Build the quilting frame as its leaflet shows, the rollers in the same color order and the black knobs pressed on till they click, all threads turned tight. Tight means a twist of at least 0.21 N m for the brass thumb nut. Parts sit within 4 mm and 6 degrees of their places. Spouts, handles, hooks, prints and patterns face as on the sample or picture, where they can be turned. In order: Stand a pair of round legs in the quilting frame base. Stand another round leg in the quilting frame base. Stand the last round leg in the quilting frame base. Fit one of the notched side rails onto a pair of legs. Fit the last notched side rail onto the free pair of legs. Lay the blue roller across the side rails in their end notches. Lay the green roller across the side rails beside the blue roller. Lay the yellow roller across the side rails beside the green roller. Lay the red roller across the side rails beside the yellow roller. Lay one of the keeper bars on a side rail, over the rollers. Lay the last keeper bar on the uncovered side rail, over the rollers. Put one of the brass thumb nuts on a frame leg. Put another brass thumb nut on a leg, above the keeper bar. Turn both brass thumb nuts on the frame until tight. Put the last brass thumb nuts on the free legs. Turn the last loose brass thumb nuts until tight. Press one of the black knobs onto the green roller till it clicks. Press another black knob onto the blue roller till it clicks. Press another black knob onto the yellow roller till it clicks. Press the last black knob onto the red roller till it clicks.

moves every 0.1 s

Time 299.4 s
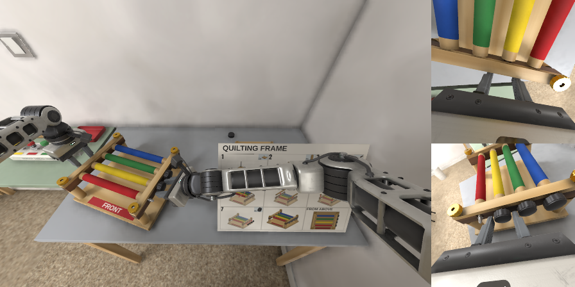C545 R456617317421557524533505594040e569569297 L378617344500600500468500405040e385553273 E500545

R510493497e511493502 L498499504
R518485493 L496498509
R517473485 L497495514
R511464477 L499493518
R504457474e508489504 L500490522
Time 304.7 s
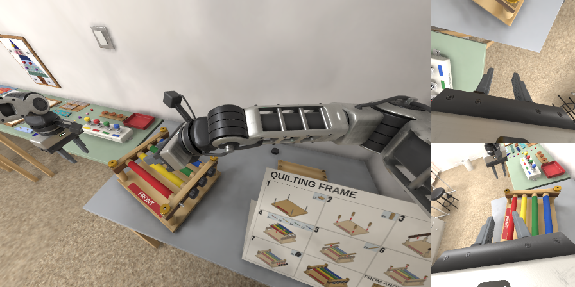C545 R463570315421557524532505595040e579541305 L377607344500600500468500405040e383528276 E500545

R502499500500501500500 L502499501
hold
R500500500
hold
hold
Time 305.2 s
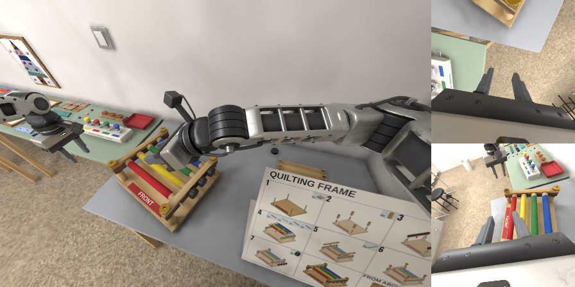C545 R463570315421557524533505594040e578541305 L377607345500600500468500405040e383528277 E500545

R514507508504499495512
R528515517508498488500
R540521525511497483500
R547524529512495480500
R551526531512494478500e520477493
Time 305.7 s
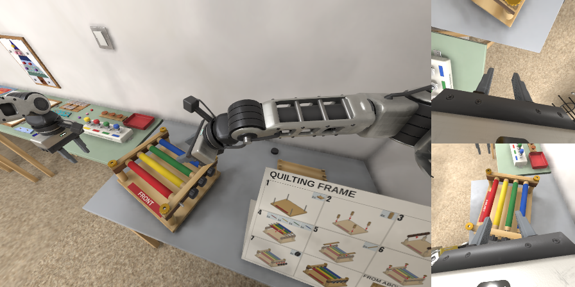C545 R482580327437571531525481595052e587535303 L377607345500600500468500405040e383528277 E500545

R552526531511494478500e517479493
R552525531510493478500
R552525530510493477500
R553525530509492476500
R552525530507492476500
